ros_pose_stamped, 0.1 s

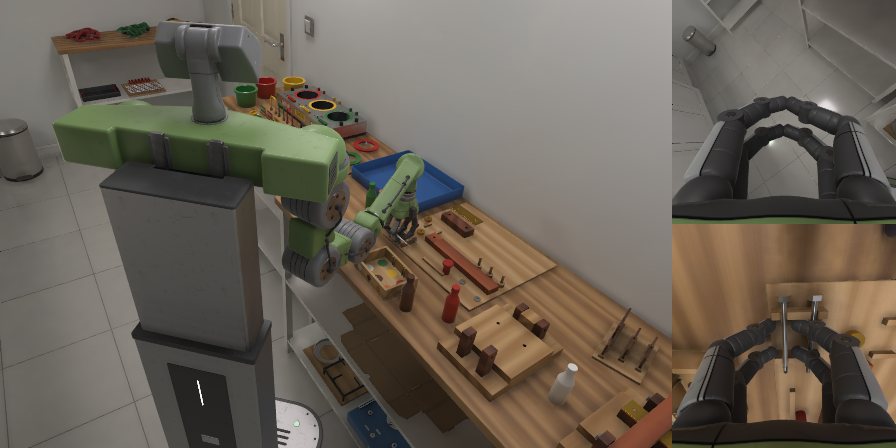R 490 -373 31, 0 1 -100, 70 -71 0, 16, tips 19 -16 147, 18 16 146, -18 16 147, -18 -17 146. L 460 419 183, 62 35 -70, 12 -93 -35, 0, tips 18 8 140, 18 -3 142, -18 -5 141, -18 5 141. Base. Camera -744 -408 961, 79 16 -59, 22 -97 4
right_pose: {position: {x: 0.4898, y: -0.3729, z: 0.0312}, orientation: {x: -0.925, y: -0.380, z: -0.002, w: 0.002}}
right_gripper: {position: 0.0162}
right_thumb: {thumb_x: 0.0188, thumb_y: -0.0160, thumb_z: 0.1468}
right_index: {index_x: 0.0184, index_y: 0.0162, index_z: 0.1464}
right_middle: {middle_x: -0.0184, middle_y: 0.0162, middle_z: 0.1471}
right_ring: {ring_x: -0.0184, ring_y: -0.0165, ring_z: 0.1464}
left_pose: {position: {x: 0.4597, y: 0.4192, z: 0.1834}, orientation: {x: -0.923, y: 0.003, z: -0.334, w: 0.190}}
left_gripper: {position: 0.0000}
left_thumb: {thumb_x: 0.0184, thumb_y: 0.0078, thumb_z: 0.1402}
left_index: {index_x: 0.0184, index_y: -0.0028, index_z: 0.1418}
left_middle: {middle_x: -0.0184, middle_y: -0.0052, middle_z: 0.1410}
left_ring: {ring_x: -0.0184, ring_y: 0.0052, ring_z: 0.1415}
base: {forward: 0.0000, left: 0.0000, turn_left: 0.000}

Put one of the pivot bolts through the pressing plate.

right_pose: {position: {x: 0.4898, y: -0.3730, z: 0.0312}, orientation: {x: -0.925, y: -0.380, z: -0.002, w: 0.002}}
right_gripper: {position: 0.0068}
right_thumb: {thumb_x: 0.0188, thumb_y: -0.0105, thumb_z: 0.1468}
right_index: {index_x: 0.0184, index_y: 0.0121, index_z: 0.1472}
right_middle: {middle_x: -0.0184, middle_y: 0.0105, middle_z: 0.1470}
right_ring: {ring_x: -0.0184, ring_y: -0.0124, ring_z: 0.1471}
left_pose: {position: {x: 0.4596, y: 0.4192, z: 0.1834}, orientation: {x: -0.923, y: 0.003, z: -0.334, w: 0.190}}
left_gripper: {position: 0.0017}
left_thumb: {thumb_x: 0.0184, thumb_y: 0.0138, thumb_z: 0.1432}
left_index: {index_x: 0.0184, index_y: -0.0088, index_z: 0.1458}
left_middle: {middle_x: -0.0184, middle_y: -0.0102, middle_z: 0.1440}
left_ring: {ring_x: -0.0184, ring_y: 0.0102, ring_z: 0.1445}
